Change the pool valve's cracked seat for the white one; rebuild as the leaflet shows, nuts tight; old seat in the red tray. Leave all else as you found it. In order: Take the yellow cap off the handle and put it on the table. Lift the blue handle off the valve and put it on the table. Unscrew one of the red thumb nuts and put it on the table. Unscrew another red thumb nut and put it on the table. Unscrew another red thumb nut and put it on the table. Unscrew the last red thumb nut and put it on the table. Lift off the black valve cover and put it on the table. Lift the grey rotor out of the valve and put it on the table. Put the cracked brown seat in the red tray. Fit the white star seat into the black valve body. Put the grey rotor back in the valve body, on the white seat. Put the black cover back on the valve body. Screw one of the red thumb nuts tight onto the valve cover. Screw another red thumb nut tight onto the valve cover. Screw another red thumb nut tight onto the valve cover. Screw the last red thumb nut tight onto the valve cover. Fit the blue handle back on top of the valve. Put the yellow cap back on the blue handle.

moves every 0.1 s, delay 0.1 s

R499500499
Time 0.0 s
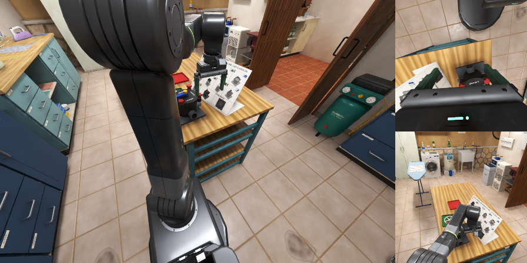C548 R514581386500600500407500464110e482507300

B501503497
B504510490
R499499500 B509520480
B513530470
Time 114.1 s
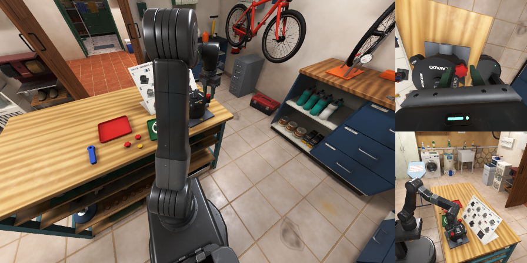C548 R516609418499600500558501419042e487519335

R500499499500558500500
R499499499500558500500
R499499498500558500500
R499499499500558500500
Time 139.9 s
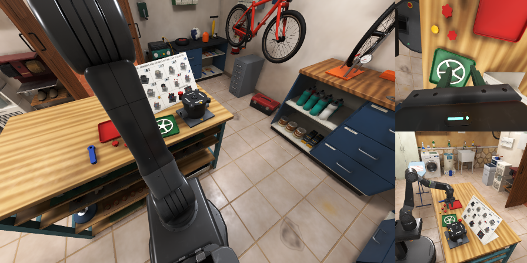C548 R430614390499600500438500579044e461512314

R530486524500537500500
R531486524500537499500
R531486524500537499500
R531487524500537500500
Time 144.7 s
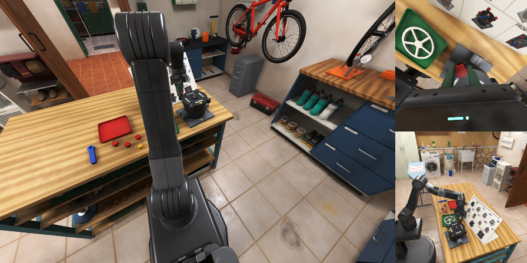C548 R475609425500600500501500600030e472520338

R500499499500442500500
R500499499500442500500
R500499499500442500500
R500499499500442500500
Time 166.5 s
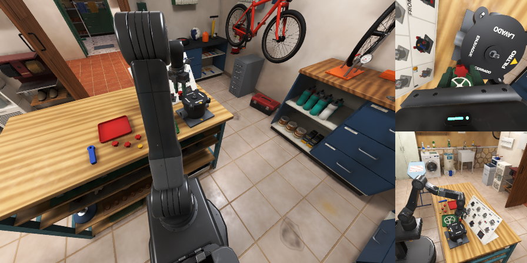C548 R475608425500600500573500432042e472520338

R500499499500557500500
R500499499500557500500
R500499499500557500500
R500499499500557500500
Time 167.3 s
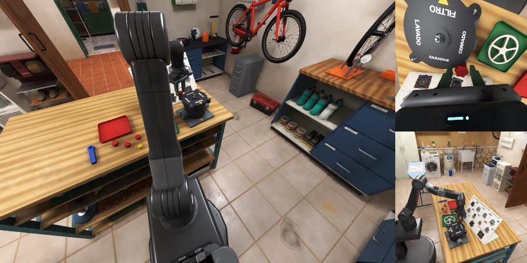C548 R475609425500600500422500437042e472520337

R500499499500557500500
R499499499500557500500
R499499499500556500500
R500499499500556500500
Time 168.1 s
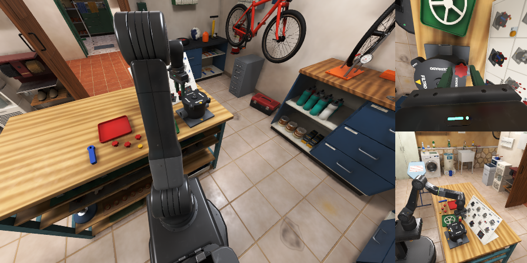C548 R475608425500600500449500586042e472520338

R500500499500556500500
R500499499501552500460
R500499499501533500460
R500499498500512500460
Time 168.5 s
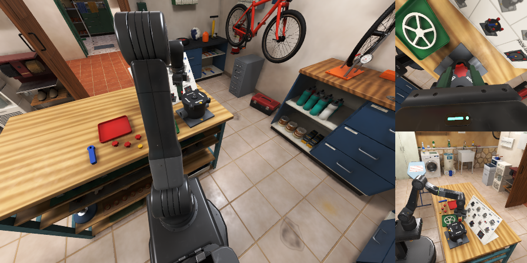C548 R475608425500600500517500599037e472520337

R500499499500502500463
R500499499
hold
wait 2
R500499499500476500500
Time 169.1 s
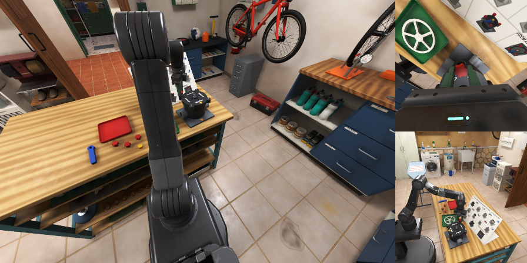C548 R475608425500600500519500598030e472520337

R500499499500453500500
R500499499500445500500
R500499499500445500500
R500499499500444500500
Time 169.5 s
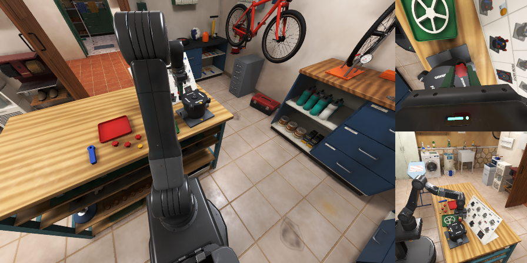C548 R475608425500600500446500584030e472520337

R500499499500444500500
R500499499500444500500
R500499499500445500500
R500499498500445500500
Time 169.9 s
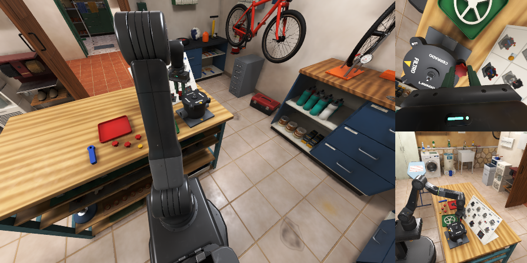C548 R475608426500600500401500516030e472520337

R500499498500444500500
R500499498500444500500
R501499498500444500500
R501499499500444500500
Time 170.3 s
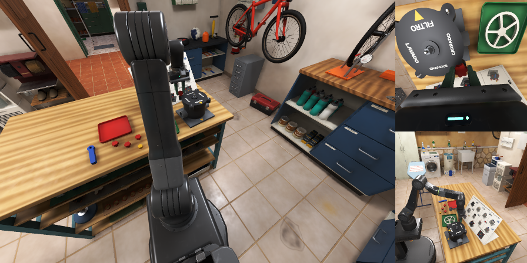C548 R475608425500600500423500437030e472520337

R501499499500444500500
R501499499500445500500
R501499499500445500500
R501499499501444500500
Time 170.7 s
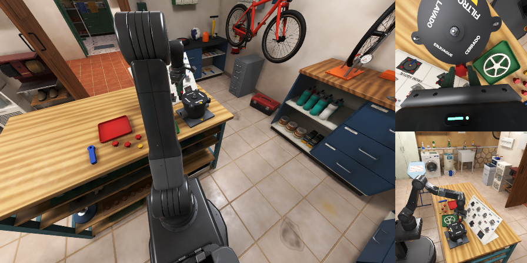C548 R475608425500600500495500400030e472520338

R501499499501444500500
R501498499500444500500
R501497499500444500500
R501497499501445500500
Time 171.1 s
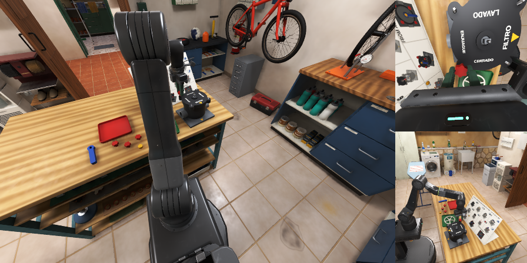C548 R475608425500600500579500438030e472520337

R501496499501449500500
R500497499500468500500
R500499499500488500500
hold
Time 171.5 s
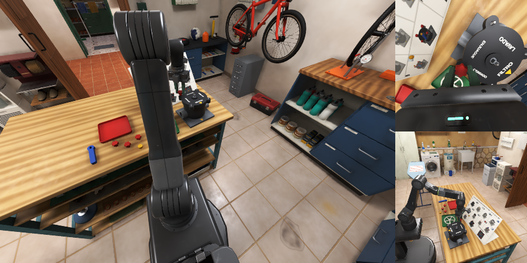C548 R475608425500600500596500473030e472520337

hold
R498490498500503500500
R493482494500507500500
R478482484500516500500
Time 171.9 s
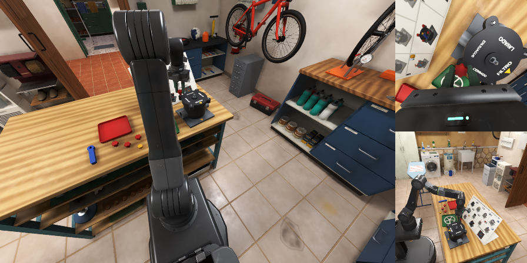C548 R474604424500600500595501468030e471519335

R463488475500524500500
R454493474500527500500
R451499476500528500500
R450503480499529500500
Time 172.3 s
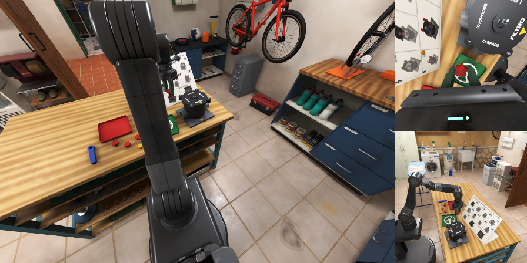C548 R455601415500600501576500435030e466515326

R449504483499529500500
R448507488500529501500
R447509492500529501500
R447510496500529501500
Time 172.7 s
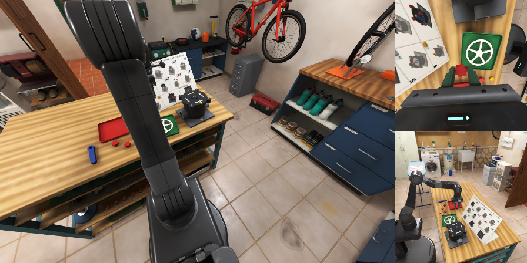C548 R433604409500600500541500409030e458516325

R448513499500529500500
R449514503500529500500
R450516507500529501500
R451518510501528501500
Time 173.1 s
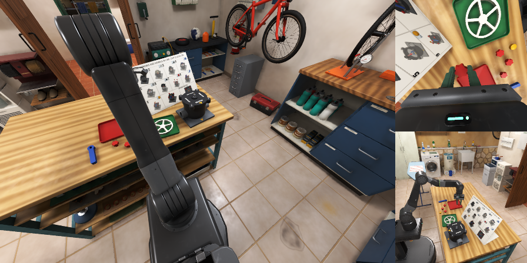C548 R410610411500600500498500400030e447522331

R453520513501528501500
R455522516500529501500
R458525519500529501500
R461529521500529500500
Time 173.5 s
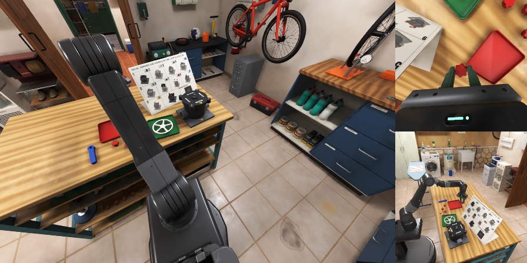C548 R390620418500600500456500410030e433534341

R465532521500529500500
R472537519501528501500
R481540515501526501500
R491533509501518501500
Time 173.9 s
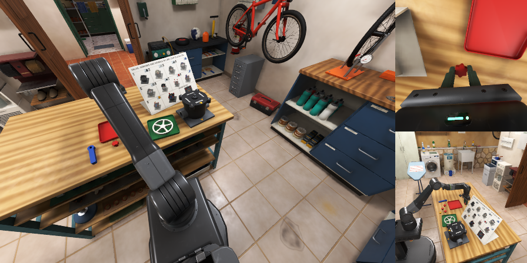C548 R377637426500600500423500436030e422550350

R498523503500508501500
R501510500
R502503500500501500500
hold
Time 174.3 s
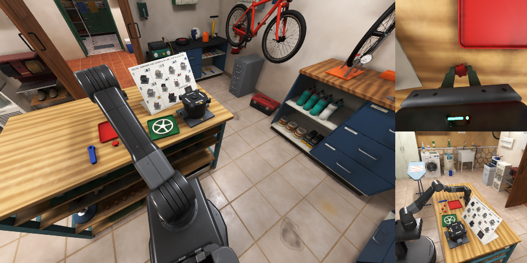C548 R376643427500600500419500442030e421553352

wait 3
R502499500
hold
R502499500
hold
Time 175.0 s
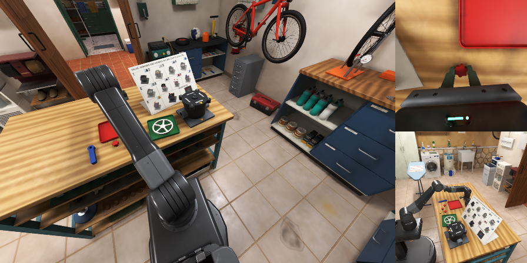C548 R377643428500600500418500442030e421554352

hold
hold
R501499499500500500514
hold
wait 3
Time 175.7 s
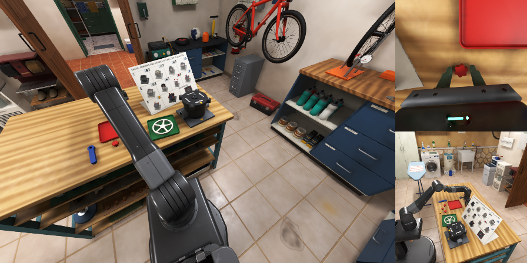C548 R377643427500600500418500442044e421554352

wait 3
R503489497
R506478492500499500510
R516475478501497500500
R525479464500497500500
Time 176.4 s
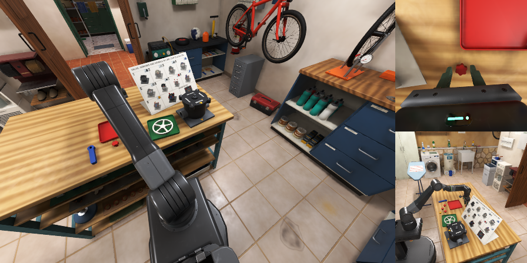C548 R380636423500600500420500440044e425546347

R532480459500497500500
R535482460500496500500
R537483463500496500500
R539483465500496500500
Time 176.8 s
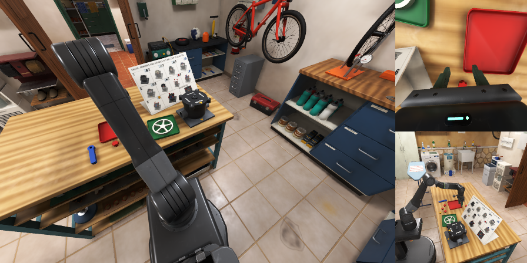C548 R394629406500600501423500436054e436528334

R542483468499496500500
R544482470499496500500
R546482474500497499500
R548482478500497499500
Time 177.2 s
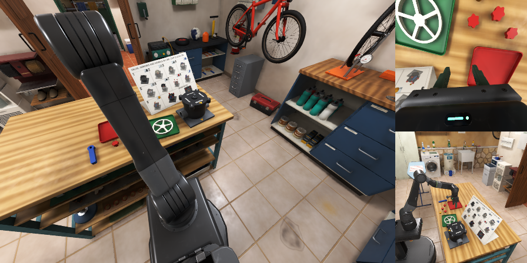C548 R413621393500600501427500432054e450517321

R549482483499496500500
R550482487499496500500
R552482493500496499500
R552482498500496499500
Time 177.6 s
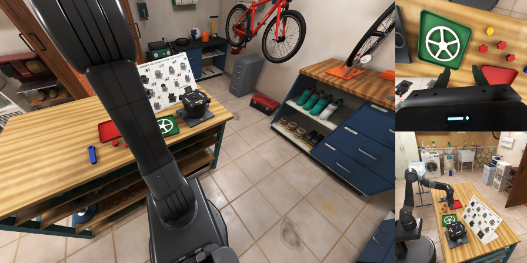C548 R434614388499600500431500428054e463511311

R552483504500496499500
R552484509500497499500
R551484514500497499500
R550485519500496499500
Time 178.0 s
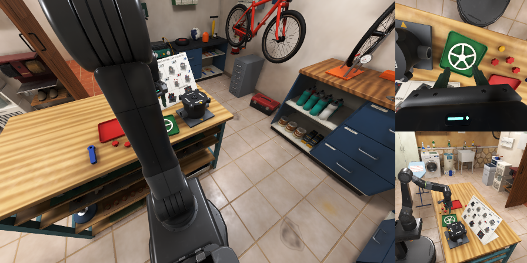C548 R456607391499600500435500424054e471509308

R548486524500496500500
R546488527500496500500
R545489531500496499500
R543490533500496499500
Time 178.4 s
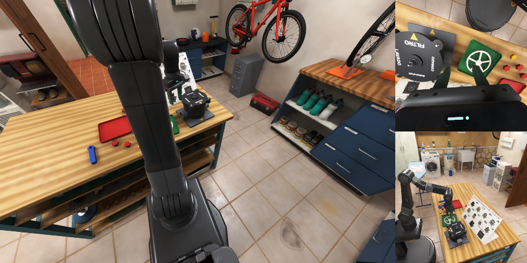C548 R479601404499600500441500420054e475511315

R541492536500497499500
R538494537500497499500
R531498534500497499500
R523501527501497500500
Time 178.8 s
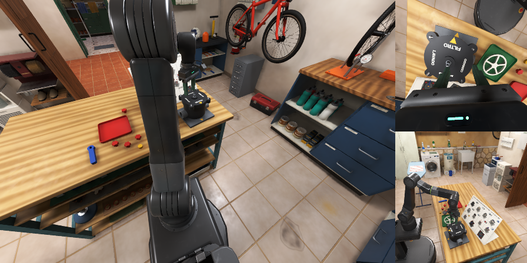C548 R493599418500600499444499417054e478516330

R512501515
R504500504
R500499499
hold
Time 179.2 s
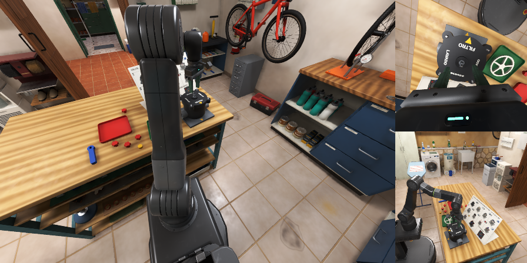C548 R496599422499600500445500416054e480518333

hold
hold
R498499498
hold
R498499498
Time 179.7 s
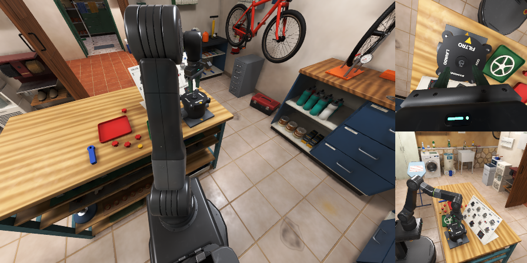C548 R496599422500600500445500416054e479518333

hold
hold
hold
R500511498
R500521498
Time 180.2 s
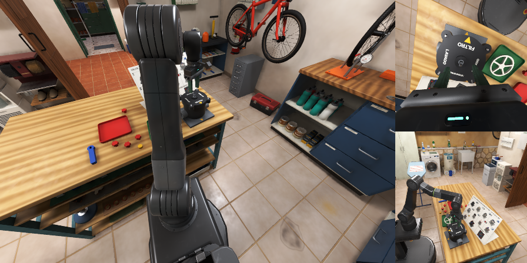C548 R495601422500600500445500416054e479518334

R500523499
R500519499
R500515499
R500511498
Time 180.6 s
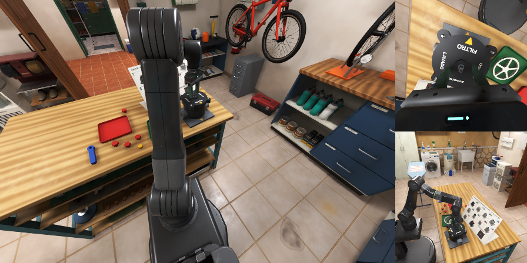C548 R496610422500600500445500416054e479519336

R500505498
R500501499
hold
R500499499500500499460
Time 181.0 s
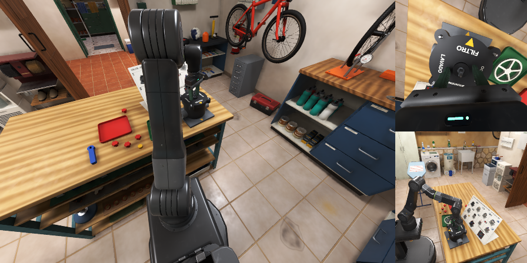C548 R496612422500600500445500416054e479519337

R500499499500500499460
R499499498500500500460
hold
R500499499500500500463
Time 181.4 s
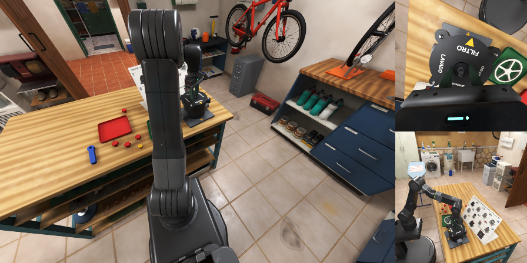C548 R496612422500600500445500416037e479519337

hold
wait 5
R499493498
R499487498
R500480499
